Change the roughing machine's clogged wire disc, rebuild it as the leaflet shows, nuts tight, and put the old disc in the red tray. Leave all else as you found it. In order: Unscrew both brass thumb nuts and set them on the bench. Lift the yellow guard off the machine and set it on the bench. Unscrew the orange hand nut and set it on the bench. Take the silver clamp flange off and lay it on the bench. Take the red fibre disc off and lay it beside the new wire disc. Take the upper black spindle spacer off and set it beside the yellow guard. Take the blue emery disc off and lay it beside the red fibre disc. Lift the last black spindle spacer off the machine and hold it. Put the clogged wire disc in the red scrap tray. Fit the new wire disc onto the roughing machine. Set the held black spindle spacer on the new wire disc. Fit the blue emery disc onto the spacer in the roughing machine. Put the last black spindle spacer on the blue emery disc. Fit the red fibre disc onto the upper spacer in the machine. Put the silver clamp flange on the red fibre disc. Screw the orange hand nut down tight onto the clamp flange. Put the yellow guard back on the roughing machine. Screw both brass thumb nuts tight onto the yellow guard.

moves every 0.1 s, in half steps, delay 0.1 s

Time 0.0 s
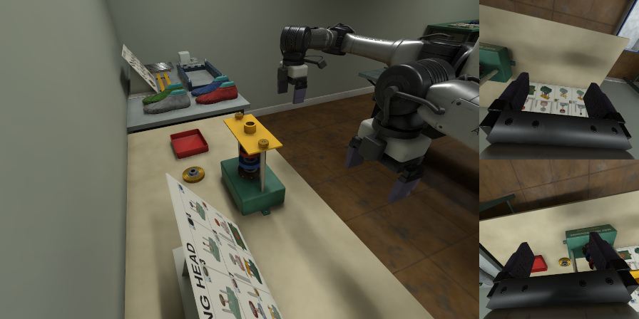C537 R542580444500600500536500407094e596547504 L563580333500600500536500407094e601545262

hold
R499500498
R495496493500502500500
R485490485500506500500
R476484475500512500500
R467480464498516501500
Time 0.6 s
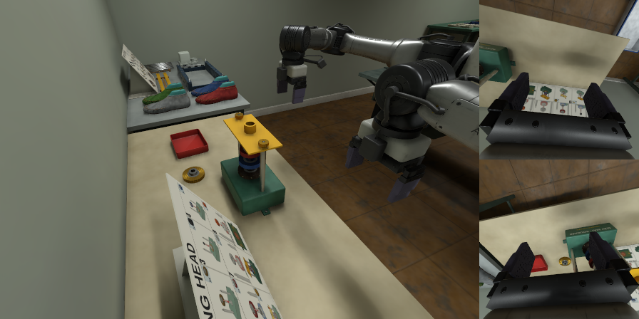C537 R540579442500600500534500406094e594546503 L563580333500600500536500407094e601545262

R460474452498518501500
R455466441498522501500
R453460429500526500500
R455456419500528500500e427472435
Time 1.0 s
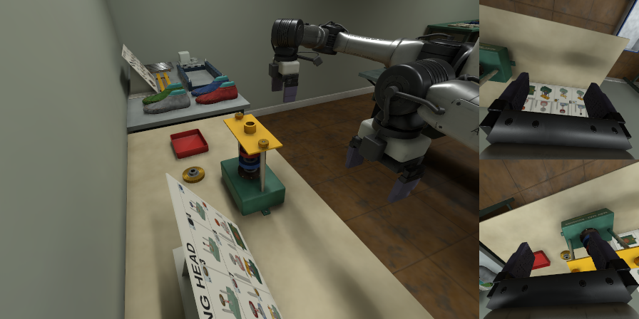C537 R532574432500600499521499402094e582544495 L563580333500600500536500407094e601545262

R457452409498530501500e431462429
R461446403498532501500e432464420
R467444397500532500500e436466414
R474444392500532500500e441462408
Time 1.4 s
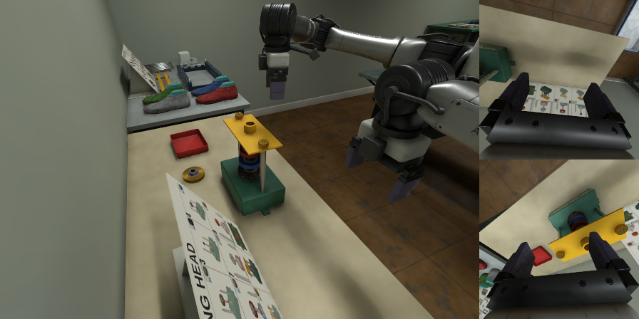C537 R522561410500600499495499400094e563535475 L563580333500600500536500407094e601545262

R484444390500530500500
R492446393500530500500
R498450399500528500500
R505454404500526500500
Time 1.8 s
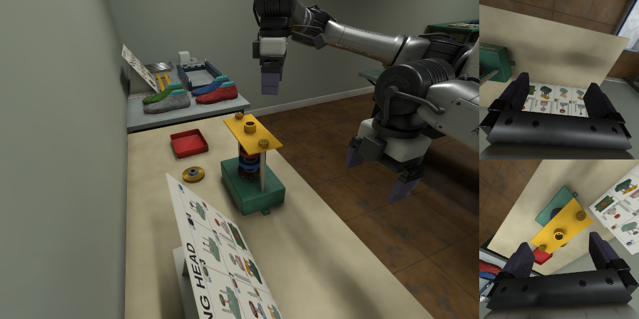C537 R519551389500600499475499403094e555529459 L563580333500600500536500407094e601546262

R509458414500524500500
R512466425500520500500
R513472438500516500500
R511480454500512500500
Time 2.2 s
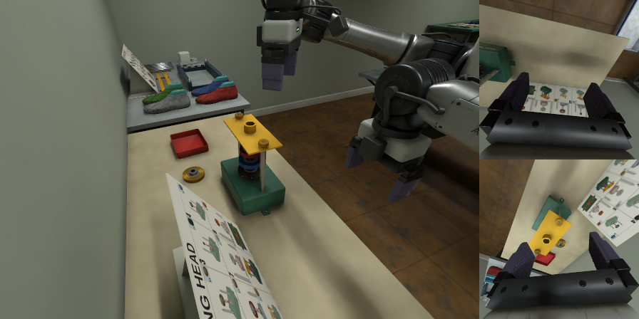C537 R521542370500600500457500410094e551522442 L563580333500600500536500407094e601546262

R506486469500508500500
R504494483500504500500
R502498495
hold
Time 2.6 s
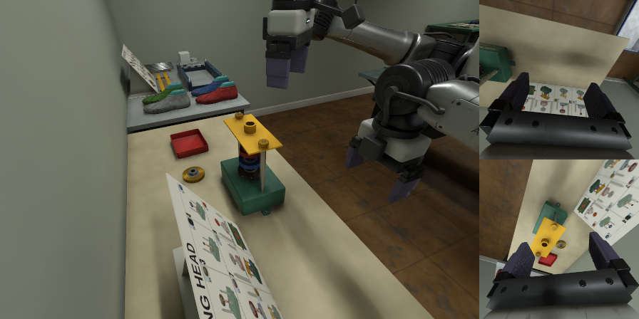C537 R522538363500600500451500413094e550519435 L563580333500600500536500407094e601546262

hold
hold
L493498490500528500460
L488494481500558500460
L484492472500580500460
